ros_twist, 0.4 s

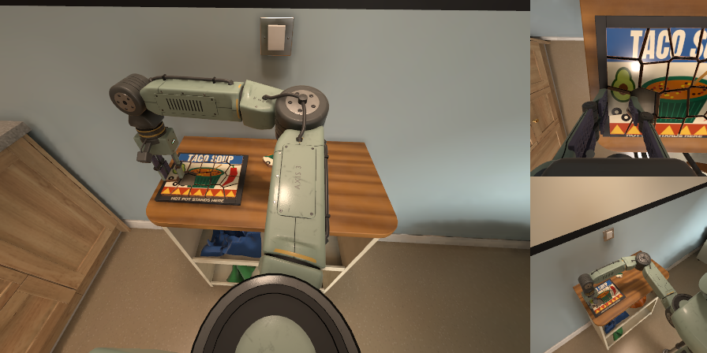R 618 342 890, -1 0 -100, 6 -100 -1, 34. Base. Camera 234 9 1341, 66 8 -75, 12 -99 0

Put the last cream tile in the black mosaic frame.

twist: {linear: {x: -0.001, y: 0.001, z: -0.012}, angular: {x: 0.00, y: 0.00, z: 0.00}}
gripper: {position: 0.049}
cmd_vel: {linear: {x: 0.000, y: 0.000}, angular: {z: 0.000}}
